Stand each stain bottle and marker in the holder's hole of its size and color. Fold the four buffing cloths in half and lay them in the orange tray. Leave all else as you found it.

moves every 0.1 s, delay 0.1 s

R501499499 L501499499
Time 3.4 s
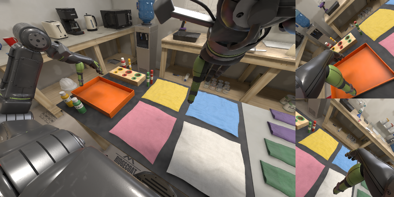C545 R535542309500600500549500587096t515488623i521606624m504606625r487607622l472604602e593504256 L428567356500600500451500413096t515512623i521394624m504394625r487393622l472396602e385571293 E530545

R501497499 L501497499
R501491499e499491501 L501491499e500492500
R501483499e499483501 L501482500e500484499
R501476499e499478501 L501475500e500478500
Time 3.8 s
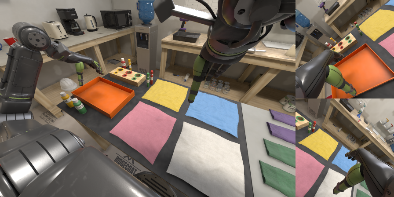C545 R535541309500600500549500587096t515488623i521606624m504606625r487607622l472604602e593504256 L429567356500600500451500413096t515512623i521394624m504394625r487393622l472396602e385571294 E530545

R501473499e498476500 L501472499e500475502
R501474499e498476500 L501473499e500476501
R500476499e498477501 L500476499e500478500
R500478499e499478501 L500478499e500480499
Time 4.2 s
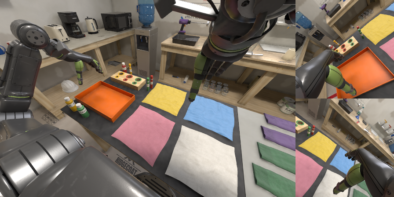C545 R535540309500600500549500587096t515488623i521606624m504606625r487607622l472604602e592504256 L428565356500600500451500413096t515512623i521394624m504394625r487393622l472396602e385571294 E530545

R501478499e499478501 L501478499e500479499
R501478499e499478501 L501477499e500478500
R501481499e499479501 L501480499e500481499
R501487499e500483502 L501486499e500487497
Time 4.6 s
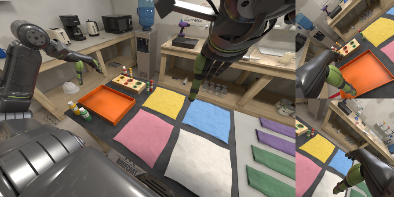C545 R535540309500600500549500587096t515488623i521606624m504606625r487607622l472604602e592503256 L428566356500600500451500413096t515512623i521394624m504394625r487393622l472396602e385570294 E530545

hold
hold
hold
hold
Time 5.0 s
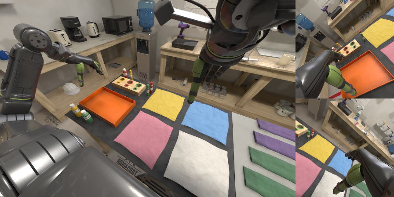C545 R535542309500600500549500587096t515488623i521606624m504606625r487607622l472604602e593504256 L428568356500600499451499413096t515512623i521394624m504394625r487393622l472396602e385572293 E530545

hold
B500502500
B500509500
B500521500
B500533500
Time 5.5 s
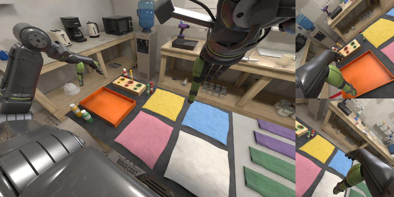C545 R535542309500600500549500587096t515488623i521606624m504606625r487607622l472604602e592504257 L428567356500600500451500413096t515512623i521394624m504394625r487393622l472396602e384571294 E530545

B500542500
B500546500
B500546500
B500541500
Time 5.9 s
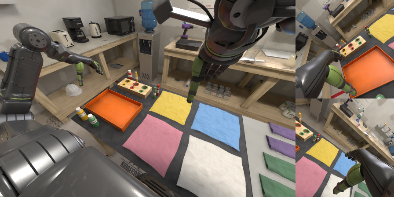C545 R535542309500600500549500587096t515488623i521606624m504606625r487607622l472604602e592504256 L428567356500600499451500413096t515512623i521394624m504394625r487393622l472396602e385572293 E530545

B500531500
B500518500
hold
hold
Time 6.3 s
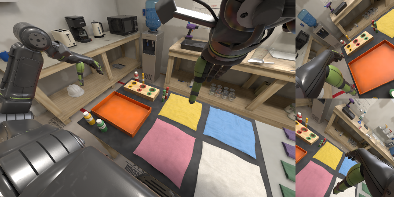C545 R536542308501600500549500587096t515488623i521606624m504606625r487607622l472604602e595504254 L430568355500600499451500413096t515512623i521394624m504394625r487393622l472396602e387571292 E530545

hold
hold
hold
hold
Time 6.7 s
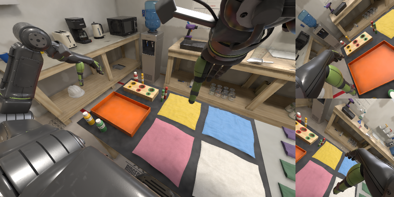C545 R535542309500600500549500587096t515488623i521606624m504606625r487607622l472604602e592504256 L428567356500600500451500413096t515512623i521394624m504394625r487393622l472396602e384571294 E530545

hold
hold
hold
hold
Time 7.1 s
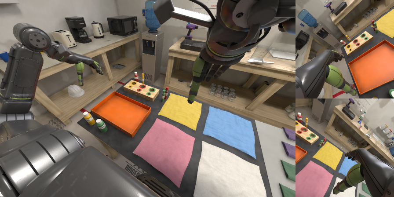C545 R535542309501600500549500587096t515488623i521606624m504606625r487607622l472604602e593504256 L429567356500600499451500413096t515512623i521394624m504394625r487393622l472396602e386571293 E530545

L500499499
Lr500504501
Li501500500m501500500r500524499l501512505
Li502500500m502500500r501558481l504543504
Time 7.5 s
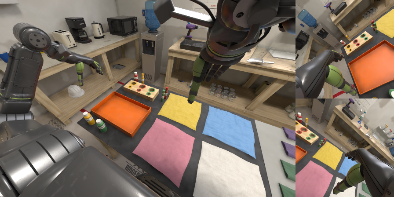C545 R535542309500600500549500587096t515488623i521606624m504606625r487607622l472604602e593504256 L428567356500600500451500413096t515512623i521394624m504394625r487394622l472396602e385571293 E530545

Lr502560455l507563481
Li502500500r503539450l506550456
Ll503523458
Lr501501489l500502475
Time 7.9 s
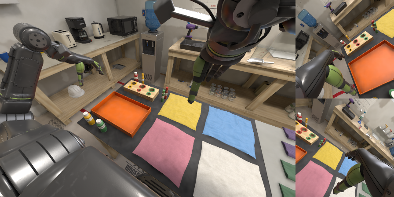C545 R535542309500600500549500587096t515488623i521606624m504606625r487607622l472604602e593504256 L428567356500600499451500413096t515512623i523395624m506394625r489460582l478459586e385571293 E530545

Lr500500497l500500494
L501499498t500492501i500511501m500508500r500499496l500499496
L501501495500502500500t500488501i500515501m500512500
L501505492500505500500t500487501i500513500m500512500r500499497
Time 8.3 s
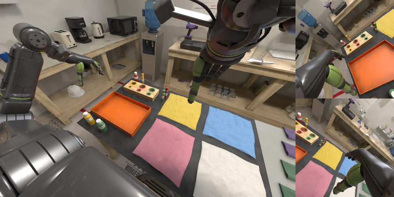C545 R535542309500600500549500587096t515488623i521606624m504606625r487607622l472604602e593504256 L428567356500600499451500413096t515511623i524397625m506395625r490460569l478462562e385571293 E530545

L502508487500508500500t500488500i500511500m500512500
L503512483500510500500t500494500i500505500m500511500
L503516478500513500500t500494500i500504500m500505500
L504519475500516500500t500498500i500501500
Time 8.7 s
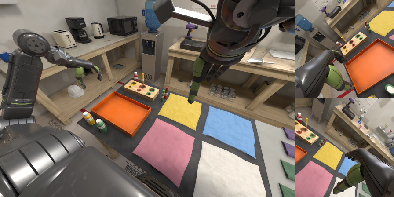C545 R535542309500600500549500587096t515488623i521606624m504606625r487607622l472604602e593504256 L429571351500600500442500418068t515495624i524414625m506412625r490460566l478461560e386577291 E530545

L504520474500516500500t500486500i499507500m500505500r500500498l501500498e500518479
L504520473500516500500t500498500i500501500m500501500r500500499l501500500e497514474
L504520473500517500500m501501500e497511473
L504520474500517500500r500500501l500500501e498510473
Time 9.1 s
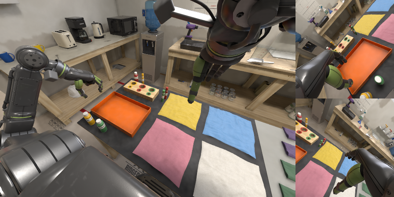C545 R535542309500600500549500587096t515488623i521606624m504606625r487607622l472604602e593504256 L431580340500600500425500434054t515487625i523418625m506416625r490460565l479461559e386585282 E530545

L504521475500516500500t500502500e498507472
L504524475500516500500e500510473
L504530477500515500500e505515474
L504534481500514500500
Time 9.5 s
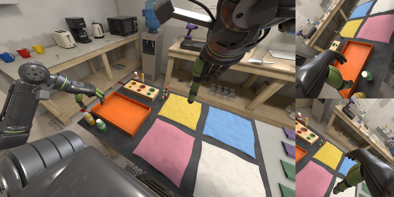C545 R535542309500600500549500587096t515488623i521606624m504606625r487607622l472604602e593504256 L432590330500600501411500455061t515491624i524416625m507415625r490460566l479461560e386589270 E530545

L504531487500511500500
L503526492499507500500
L502518496499504500500
L501511497500503500500
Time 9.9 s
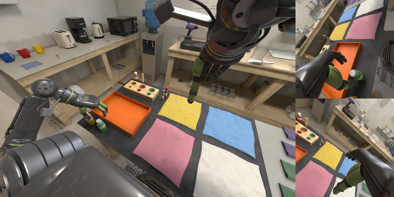C545 R535542309500600500549500587096t515488623i521606624m504606625r487607622l472604602e593504256 L434604324500600500405500470061t515491624i524416625m507415625r490460566l479461560e389596262 E530545

L501504498
hold
hold
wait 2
L501498499
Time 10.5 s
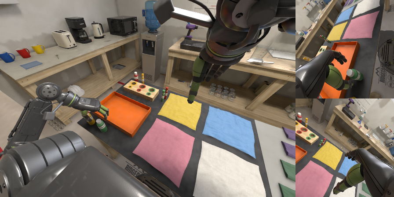C545 R535542309500600500549500587096t515488623i521606624m504606625r487607622l472604602e593504256 L434607323500600500404500473061t515491624i524416625m507415625r490460566l479461560e390597260 E530545

hold
L501498500
hold
hold
L500501499
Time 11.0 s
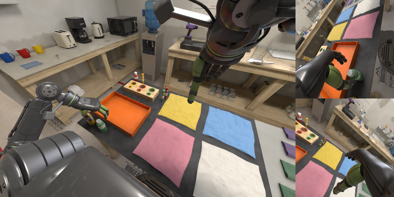C545 R535542309500600500549500587096t515488623i521606624m504606625r487607622l472604602e593504256 L434606323500600500404500473061t515491624i524416625m507415625r490460566l479461560e390597261 E530545

L500504498
L500508497
L500512497
L500516498
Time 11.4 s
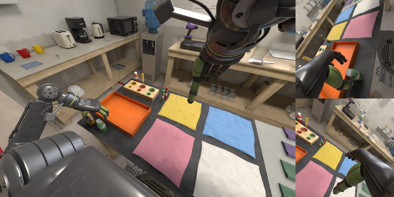C545 R535542309500600500549500587096t515488623i521606624m504606625r487607622l472604602e593504256 L434609323500600500404500473061t515491624i524416625m507415625r490460566l479461560e390597259 E530545

L500518498
L500517499
L500514499
L500509499
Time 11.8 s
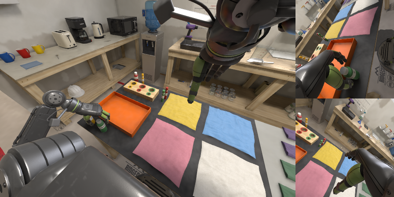C545 R535542309500600500549500587096t515488623i521606624m504606625r487607622l472604602e593504256 L433616322500600500404500473061t515491624i524416625m507415625r490460566l479461560e393600255 E530545

L501505499
L501502500
hold
hold
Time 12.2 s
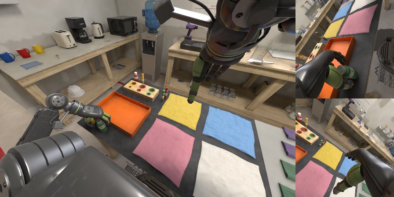C545 R535542309500600500549500587096t515488623i521606624m504606625r487607622l472604602e593504256 L433619322500600500404500473061t515491624i524416625m507415625r490460566l479461560e393601253 E530545

hold
Lt500495500i500505500m500505500
hold
Lt500495500i500505500m500505500
Lt500496500i500505500m500505500
Lt500496500i500505500m500505500
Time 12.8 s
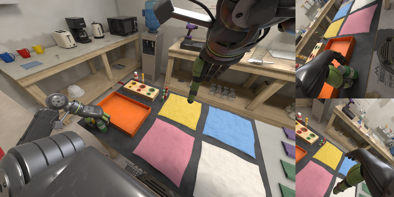C545 R535542309500600500549500587096t515488623i521606624m504606625r487607622l472604602e593504256 L433619322500600500404500473051t515487624i524421625m507420625r490460566l479461560e393601253 E530545

Lt500496500i500505500m500505500
Lt500496500i500505500m500505500
Lt500496500i500505500m500505500
Lt500496500i500505500m500505500
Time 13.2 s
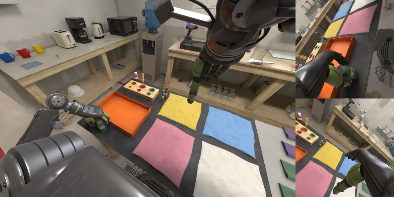C545 R535542309500600500549500587096t515488623i521606624m504606625r487607622l472604602e593504256 L433619322500600500404500473041t515482624i524427625m507426625r490460566l479461560e393601253 E530545

Lt500496500i500505500m500505500
Lt500495500i500505500m500505500
Lt500499500i500505500m500502500
Lt500501500i500503500m499500500
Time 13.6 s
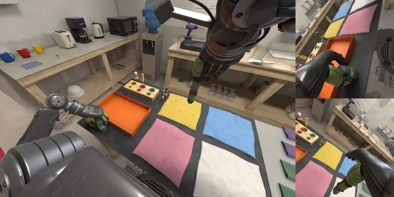C545 R535542309500600500549500587096t515488623i521606624m504606625r487607622l472604602e593504256 L433619322500600500404500473031t515478625i524433626m507432626r490460566l479461560e393601253 E530545

Lt500493499m499503499r500500499l500500499
Lt501487497i499503499m500506498r500500497l500500497
Ll501500497
Lt501488498i499505498m500507498r500500497
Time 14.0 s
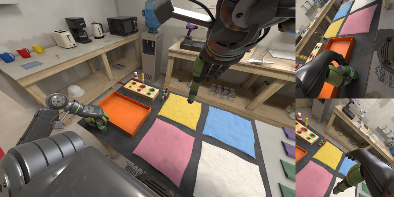C545 R535542309500600500549500587096t515488623i521606624m504606625r487607622l472604602e593504256 L433619322500600500404500473029t515477624i524434626m506432626r490460564l479461558e393601253 E530545

Li499506498r500500497l501499497
hold
Lt500488498r500500497
Lt500487497r500500497l500500498
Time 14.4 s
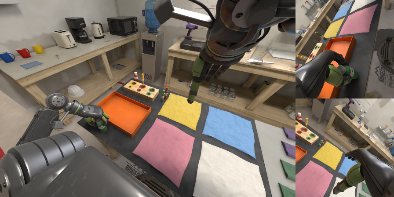C545 R535542309500600500549500587096t515488623i521606624m504606625r487607622l472604602e593504256 L433619322500600500404500473029t516477625i524434625m506433625r490460561l479460555e393601253 E530545

L501497499l500500498
L501492500r500499497l500500498
L501484500i499506499m500507498l500499498
L501475500t501487497
